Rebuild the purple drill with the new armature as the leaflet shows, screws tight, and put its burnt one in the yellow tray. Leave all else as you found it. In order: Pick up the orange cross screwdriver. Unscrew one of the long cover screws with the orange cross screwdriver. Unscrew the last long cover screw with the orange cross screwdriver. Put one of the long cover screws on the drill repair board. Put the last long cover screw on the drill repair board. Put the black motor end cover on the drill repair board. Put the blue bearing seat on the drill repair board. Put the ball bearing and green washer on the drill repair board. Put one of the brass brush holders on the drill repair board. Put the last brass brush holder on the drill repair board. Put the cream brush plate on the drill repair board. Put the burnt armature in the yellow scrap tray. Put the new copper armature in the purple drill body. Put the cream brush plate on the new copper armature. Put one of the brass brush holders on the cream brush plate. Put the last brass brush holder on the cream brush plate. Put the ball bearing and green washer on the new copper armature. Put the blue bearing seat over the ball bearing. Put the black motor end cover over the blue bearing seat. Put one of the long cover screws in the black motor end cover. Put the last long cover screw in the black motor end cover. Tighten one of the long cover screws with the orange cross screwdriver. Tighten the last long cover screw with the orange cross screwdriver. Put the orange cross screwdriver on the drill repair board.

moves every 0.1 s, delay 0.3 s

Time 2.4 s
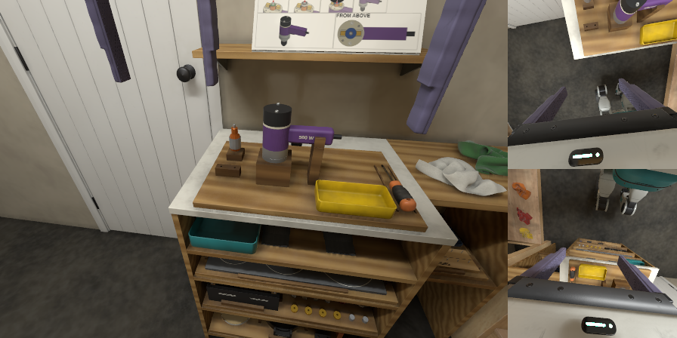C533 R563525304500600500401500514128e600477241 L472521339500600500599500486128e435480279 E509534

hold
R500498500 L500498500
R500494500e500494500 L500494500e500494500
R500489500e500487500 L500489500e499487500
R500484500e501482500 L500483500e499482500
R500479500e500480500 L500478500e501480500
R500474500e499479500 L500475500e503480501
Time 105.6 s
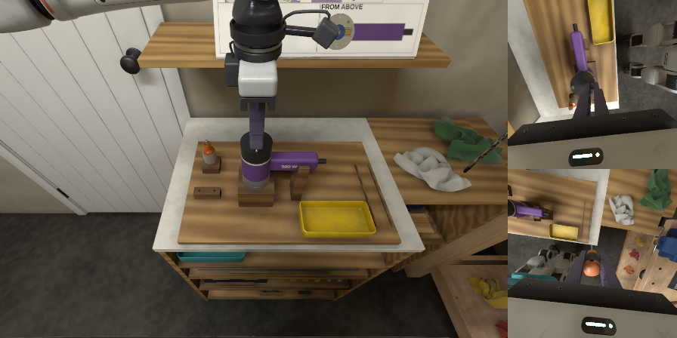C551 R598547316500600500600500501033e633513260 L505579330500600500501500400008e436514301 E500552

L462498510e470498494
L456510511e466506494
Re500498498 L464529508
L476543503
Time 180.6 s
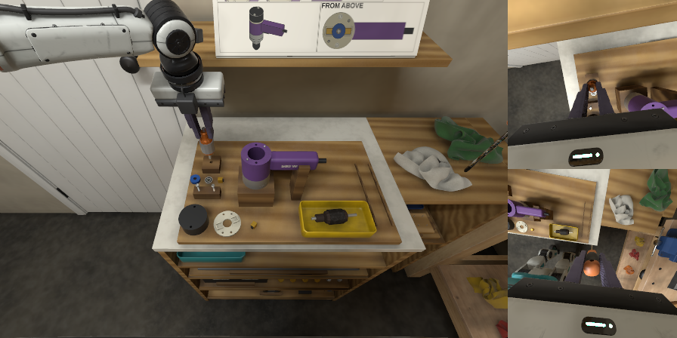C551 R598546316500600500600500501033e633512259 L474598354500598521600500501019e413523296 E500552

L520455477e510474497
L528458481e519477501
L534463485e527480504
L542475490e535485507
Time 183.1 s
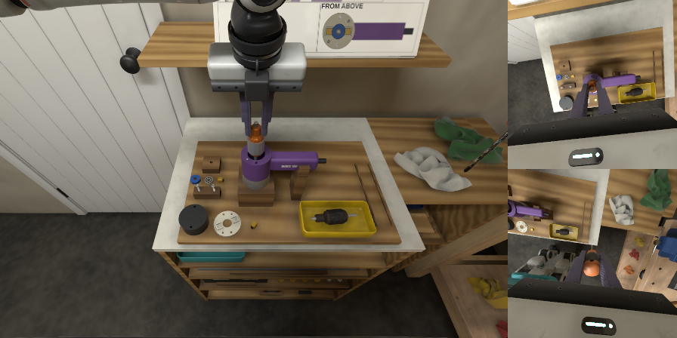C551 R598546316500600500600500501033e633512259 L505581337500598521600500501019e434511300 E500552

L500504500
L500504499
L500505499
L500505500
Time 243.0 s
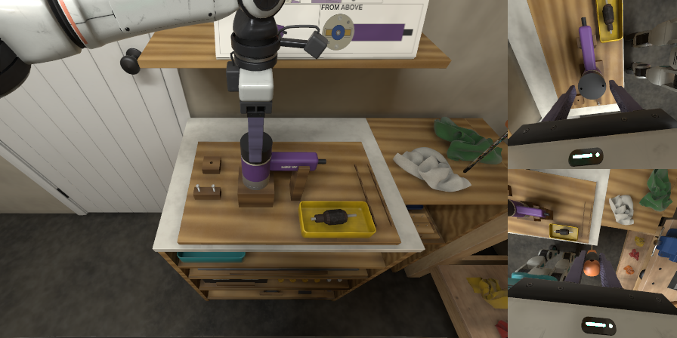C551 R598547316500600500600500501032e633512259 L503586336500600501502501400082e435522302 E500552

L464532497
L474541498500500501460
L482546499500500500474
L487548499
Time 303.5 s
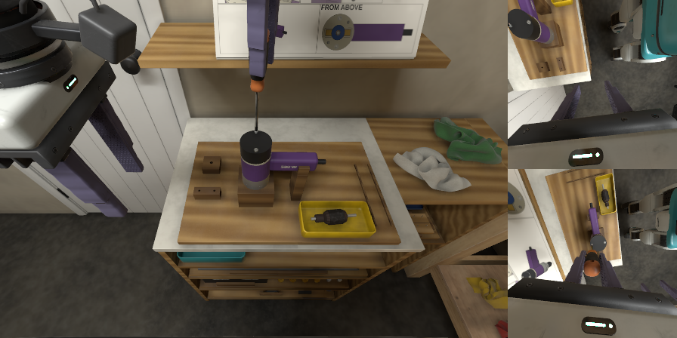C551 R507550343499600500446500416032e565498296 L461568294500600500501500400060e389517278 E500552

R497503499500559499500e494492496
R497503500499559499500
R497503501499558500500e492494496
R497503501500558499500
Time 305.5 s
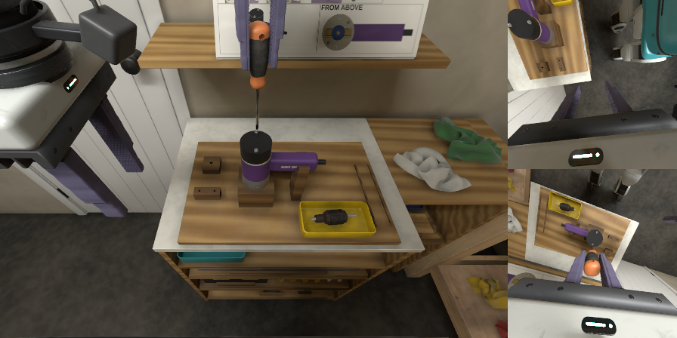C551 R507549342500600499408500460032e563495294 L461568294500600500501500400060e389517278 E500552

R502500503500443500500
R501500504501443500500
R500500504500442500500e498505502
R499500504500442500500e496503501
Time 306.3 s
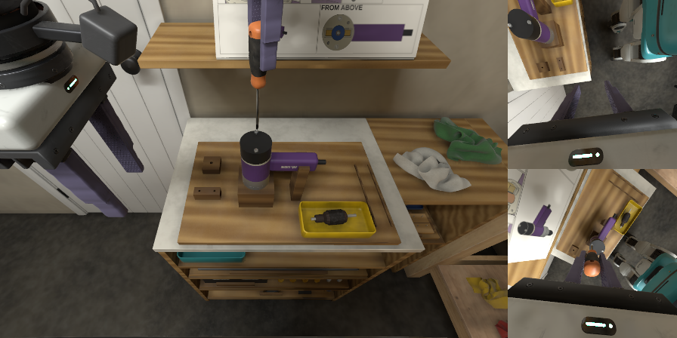C551 R508549345500600499557499418032e562501298 L461568294500600500501500400060e389517277 E500552

R496499501500443500500
R495499500500443500500
R496500499500447500500e497502501
R498501499500467500500e499499500
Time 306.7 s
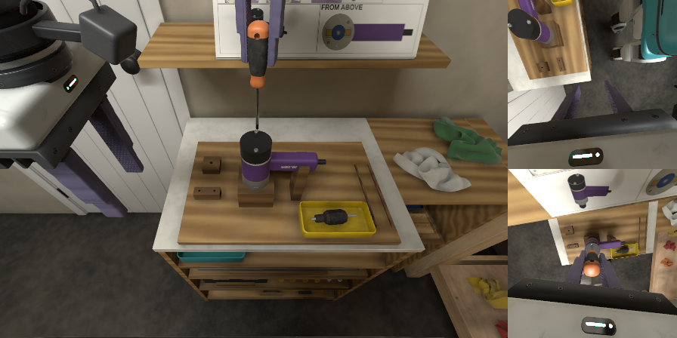C551 R506548346500600500600500493032e560503298 L461568294500600500501500400060e389517277 E500552

hold
hold
R500499500500500500500
hold
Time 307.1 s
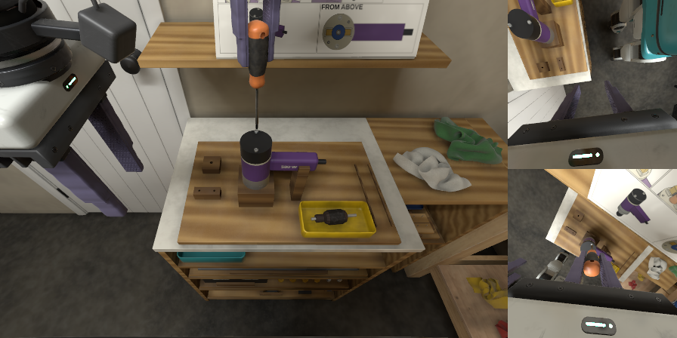C551 R505549345500600500590500543032e559504299 L461568294500600500501500400060e389517277 E500552

R500500500
R500504500
R500507500499504500500
R502505501499524501500
R504503501500546500500
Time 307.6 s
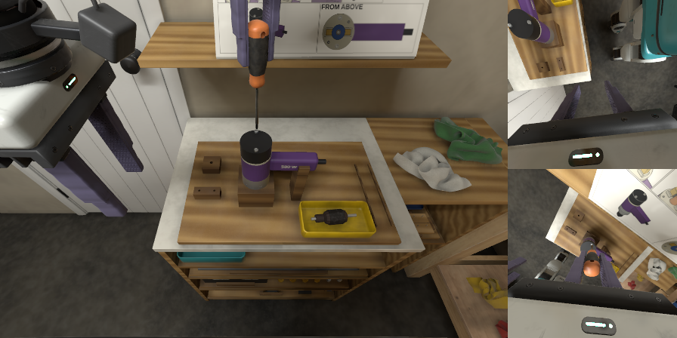C551 R505549345500600500590500543032e559504299 L461568294500600500501500400060e389517278 E500552

R504502500500556499500e504495498
R503502500500557499500e504493497
R503502499500557499500
R503502498500558499500
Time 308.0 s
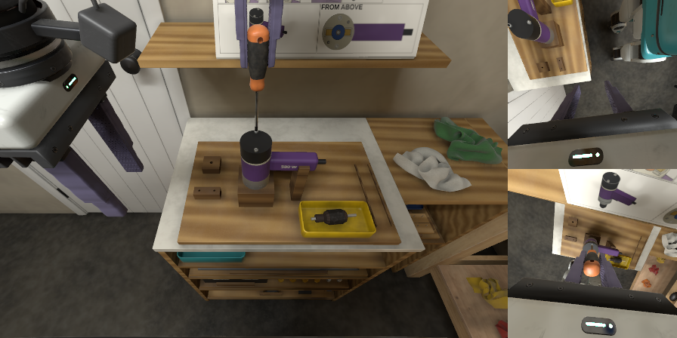C551 R506550346499600500599500485032e561504299 L461568294500600500501500400060e389517278 E500552

R503502498500558500500e506495498
R503502497500557500500
R501502497500557499500e504494496
R500502497500557499500
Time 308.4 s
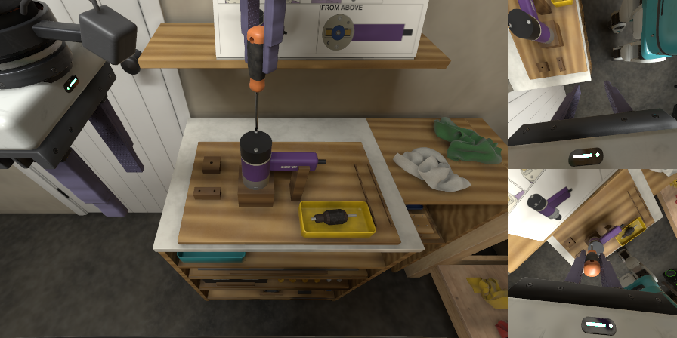C551 R507550345499600500551500414032e563502298 L461568294500600500501500400060e389517278 E500552

R499502497500558499500e501493496
R499502497500558499500
R498502497500557499500e499492495
R498502498500557499500
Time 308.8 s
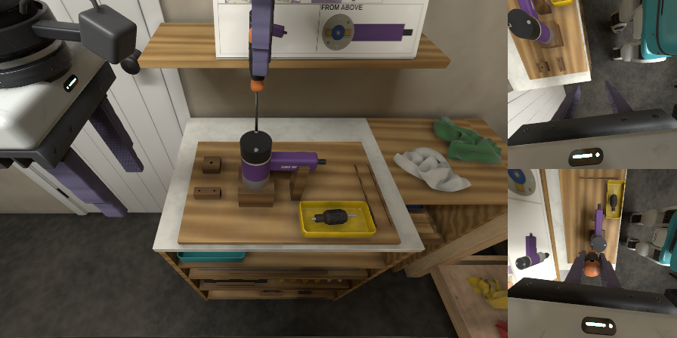C551 R508550343500600500465500406032e565499297 L461568294500600500501500400060e389517278 E500552

R497502499500558500500
R497502499500558500500e495492496
R497502500500557499500
R497502501500557499500e492493495
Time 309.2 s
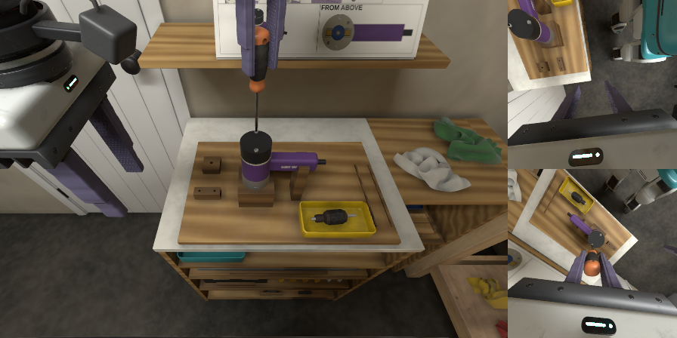C551 R506550342499600500405499468032e564496295 L461568294500600500501500400060e389517278 E500552

R497502502500557499500
R497502502500557499500e491494496
R498502503500558499500
R499502503500554500500e492495496
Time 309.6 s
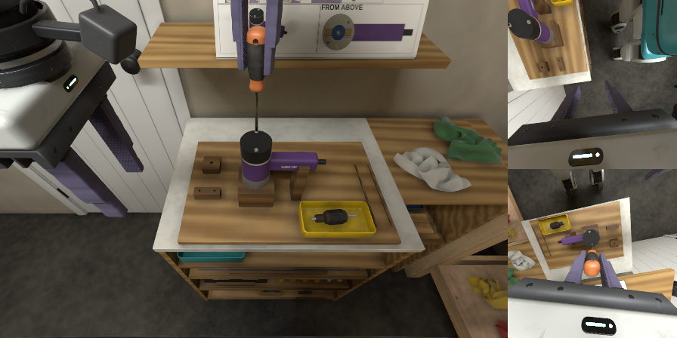C551 R505550342500600500415500553032e561493293 L461568294500600500501500400060e389517278 E500552

R500498502500533500500
R500494500500507499500
R501494499500477499500
R501497497500453500500e505502503
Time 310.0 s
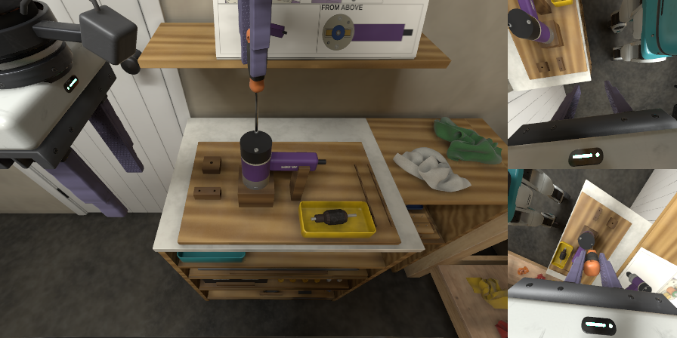C551 R504550343499600500472500596032e558491291 L461568294500600500501500400060e389517278 E500552

R502499497500444500500
R503500498500443500500
R504500498499443500500e506506504
R504500499499443500500e505504502
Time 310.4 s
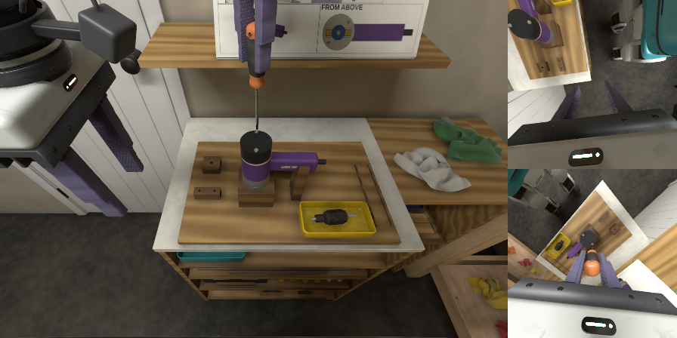C551 R504549342500600500423500564032e560492292 L461568294500600500501500400060e389517278 E500552

R503499500500443500500e506505503
R504500501500443500500
R504500501500443500500
R503500502500443500500e502506503
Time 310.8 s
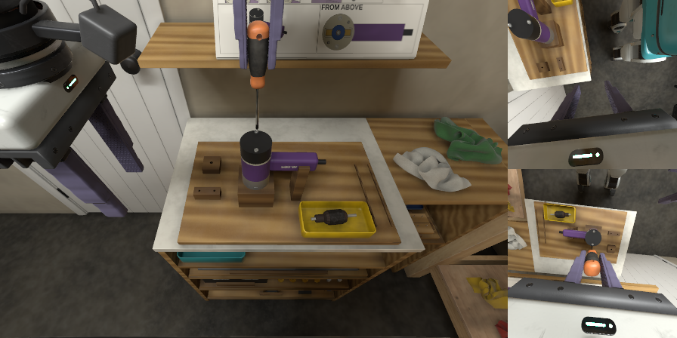C551 R506549342500600500402500482032e563495294 L461568294500600500501500400060e389517278 E500552

R502500503500442500500
R501500503500442500500e499506503
R501500504500443500500
R500499504501443500500
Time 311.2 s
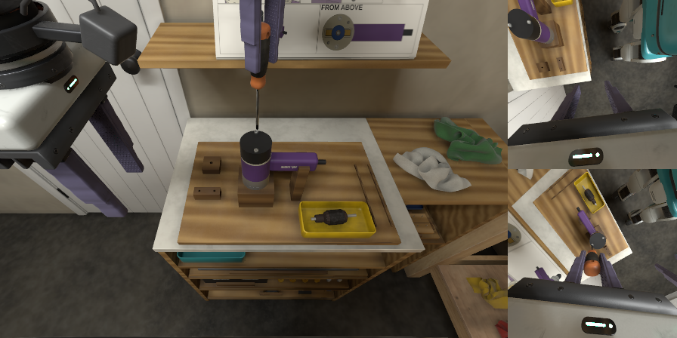C551 R508549343500600499452499412032e564498296 L461568294500600500501500400060e389517278 E500552

R499500504501443500500e497505503
R499500503500443500500e496503501
R497500503500442500500
R496500503500442500500
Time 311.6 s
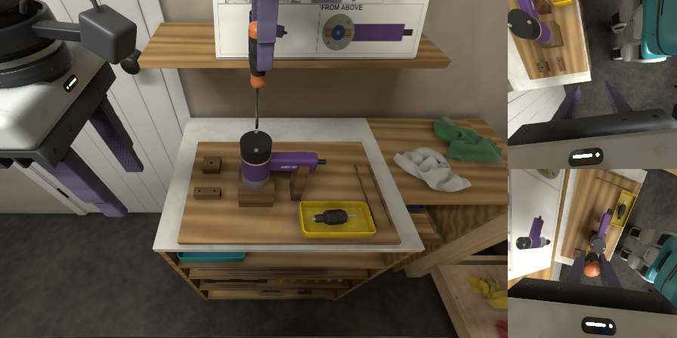C551 R508549344500600500538500407032e563501298 L461568294500600500501500400060e389517277 E500552

R497500502500443500500e496503501
R497500501500443500500
R496499500500442501500
R496500499500446501500e498502501
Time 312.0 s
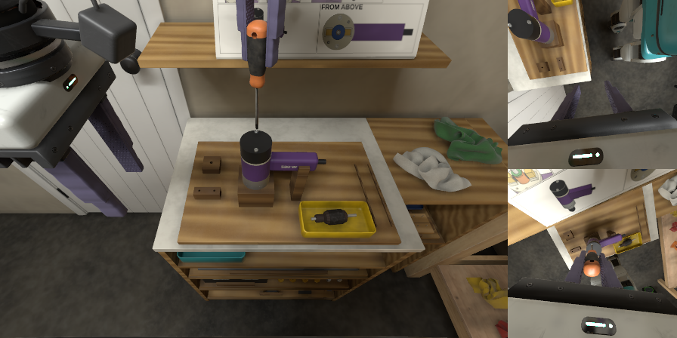C551 R506549345500600500596499471032e560503298 L461568294500600500501500400060e390517277 E500552

R498500500500468500500
R499499500500489500500
hold
hold
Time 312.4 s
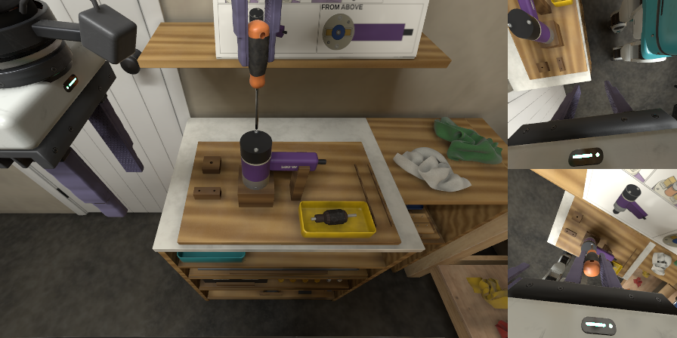C551 R505548345500600500591500542032e559504299 L461568294500600500501500400060e389517277 E500552

R500505500
R501508500500504500500
R502506500500525500500
R504503501500547500500
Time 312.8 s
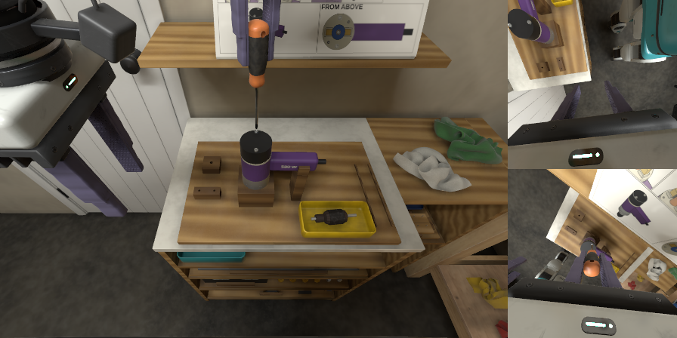C551 R505549345500600500590500543032e559504299 L461568294500600500501500400060e389517278 E500552

R504503500500556499500e504496499
R504503500500557499500e504494498
R504503499500557499500e505495498
R504503498500558499500e505496498
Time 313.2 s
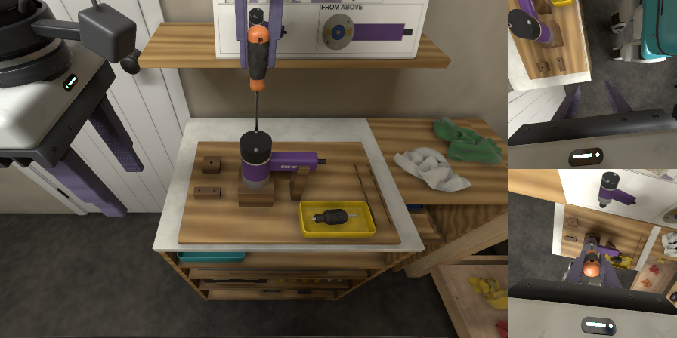C551 R506550346499600500599501485032e561504299 L461568294500600500501500400060e389517278 E500552

R503503498500558499500e505495497
R502503497500558499500
R501503497500558499500
R501503497500558499500e503494496
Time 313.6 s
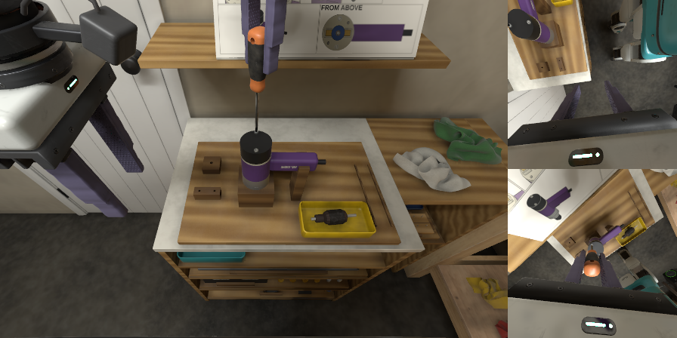C551 R508550345499600500551500414032e564502298 L461568294500600500501500400060e389517278 E500552

R500503497500558500500
R499503497500558499500e500492496
R498503498500557499500
R498503498500557499500e497493496
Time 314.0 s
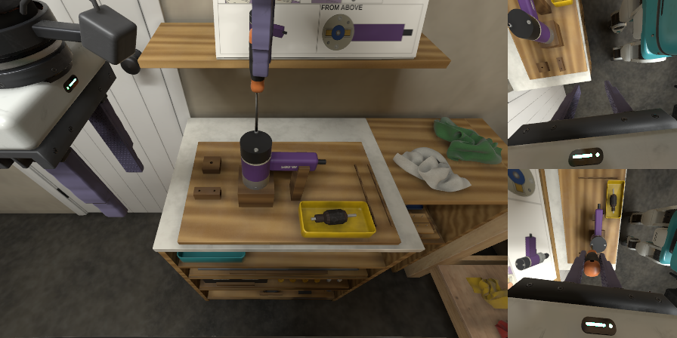C551 R508550343499600500465500406032e565499297 L461568294500600500501500400060e389517278 E500552

R498503499500558499500
R497503499500558499500e494492495
R497503500500558499500
R497503501500558499500e492493496
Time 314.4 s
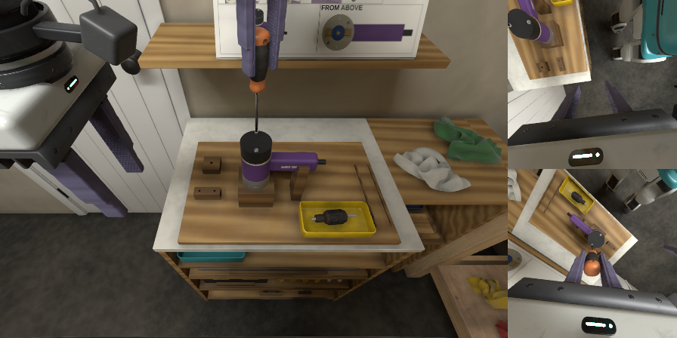C551 R506550342499600500406499467032e564496295 L461568294500600500501500400060e389517278 E500552

R497503502499558499500
R498503503499558499500e491495495
R498503503500557499500
R499502503500553499500
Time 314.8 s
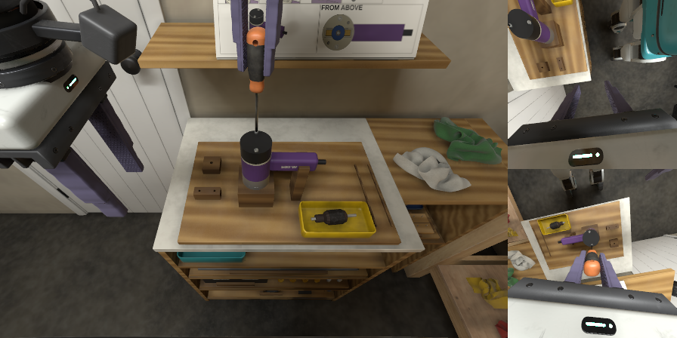C551 R505551342499600500415500553032e561493293 L461568294500600500501500400060e389517278 E500552

R500499502500533499500
R501495500500508499500
R501494498500478500500e499497498
R501496497500453500500e503501501
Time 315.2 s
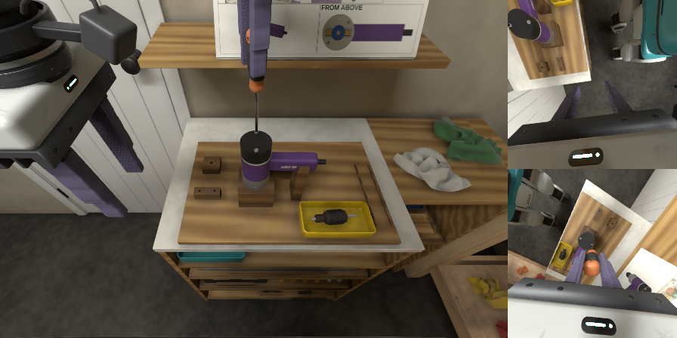C551 R504550343499600500471500596032e558492292 L461568294500600500501500400060e389517277 E500552

R502499497500444500500e507504504
R504500498500443500500
R504500498500443500500
R504500499500443500500e505506504
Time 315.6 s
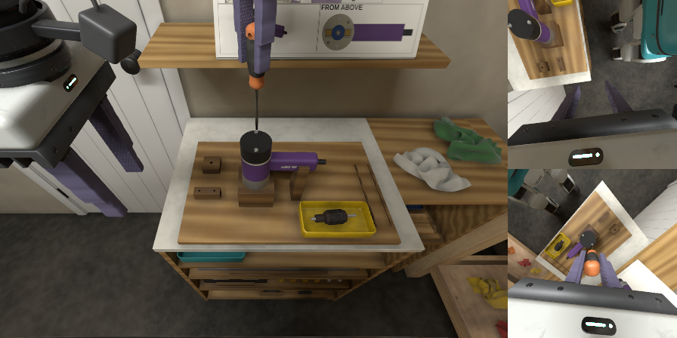C551 R505549342500600500423500564032e560492292 L461568294500600500501500400060e389517278 E500552

R504500500500443500500e504505503
R503500501500443500500e504506504
R503500501500443499500
R503500502500443500500
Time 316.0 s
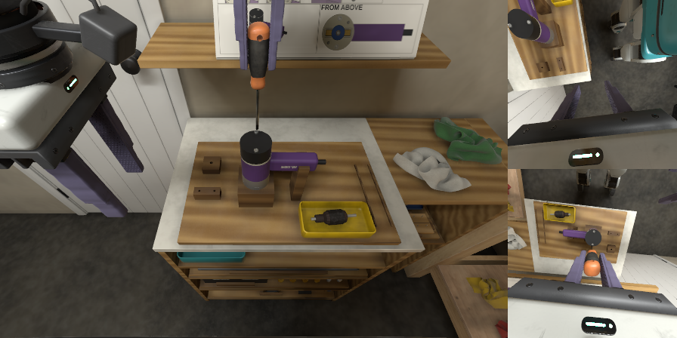C551 R506549342500600500402500482032e563495294 L461568294500600500501500400060e389517277 E500552

R502500503500443500500e501507503
R502500504500443500500
R501500504500442500500e499505502
R500500504500442500500e498504501
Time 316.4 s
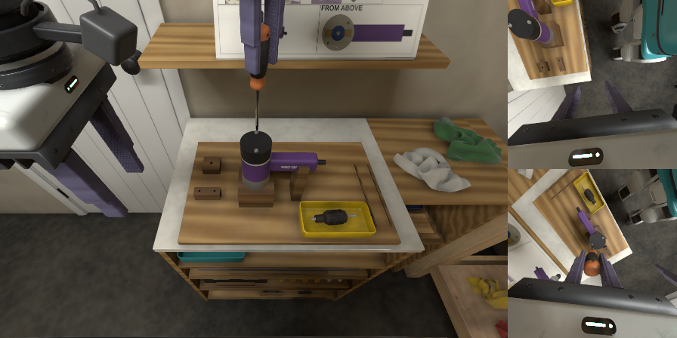C551 R508549343500600499452499412032e564498296 L461568294500600500501500400060e389517277 E500552

R499500503501443500500e497505503
R498500503501443500500
R498499503500443500500
R497500503500443500500e494504502
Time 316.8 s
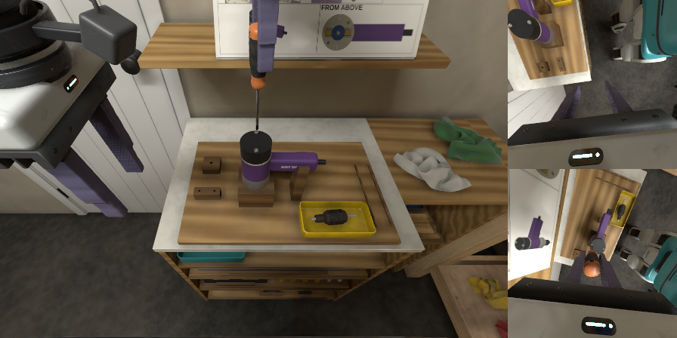C551 R508549344500600500538500407032e563501297 L461568294500600500501500400060e389517277 E500552

R496500502500442500500
R496499501500442500500e496502500
R496500500500443500500e497502500
R496500499500447501500e498503501
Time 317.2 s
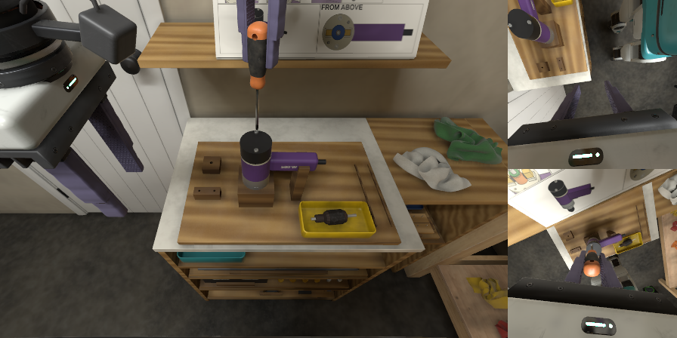C551 R506549345500600500596500471032e561503299 L461568294500600500501500400060e389517277 E500552

R498500499500467501500e499501502
R500500500500489500500
hold
R500500500500500500500
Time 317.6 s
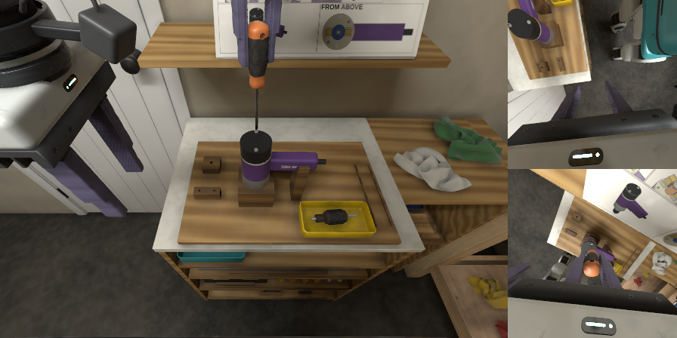C551 R505549345500600500591500542032e560504299 L461568294500600500501500400060e389517277 E500552

hold
R499500501
R499502502
R500505501
R500506501500504500500
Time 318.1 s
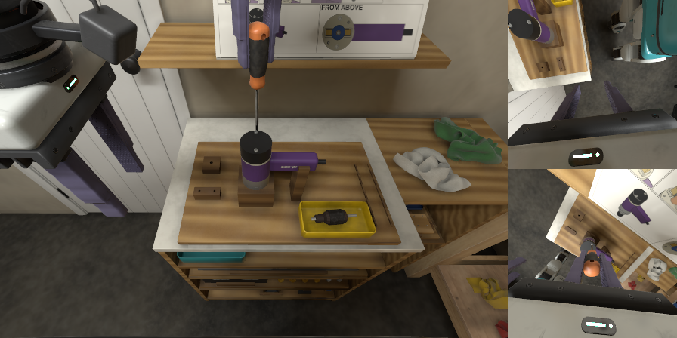C551 R505549345500600500590500543032e559504299 L461568294500600500501500400060e389517277 E500552

R502505501500524500500
R504504502500546500500
R505503501500556500500e506497499
R505503500500558499500e507495497
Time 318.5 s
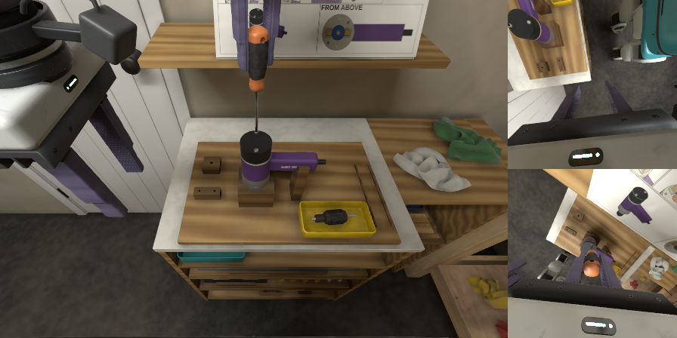C551 R505551346500600500596500528032e560505299 L461568294500600500501500400060e389517278 E500552

R504503499501558499500e507495498
R504503498500558499500e506496499
R503503498500558499500e506496498
R503503497500558499500
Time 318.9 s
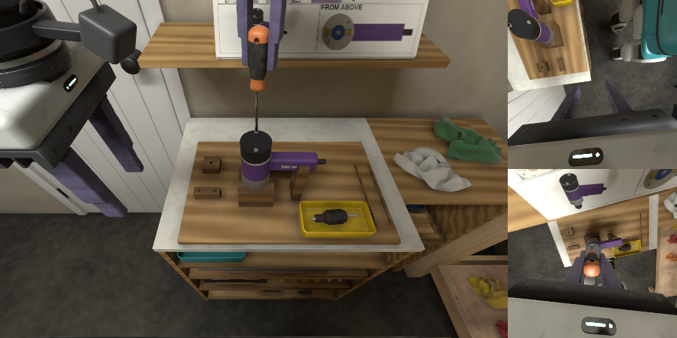C551 R507550345499600500583500445032e563503299 L461568294500600500501500400060e389517278 E500552

R502503496500558499500e505494497
R501503496500558499500e503492496
R500503496500558499500e501492496
R499503497500558499500e500494497
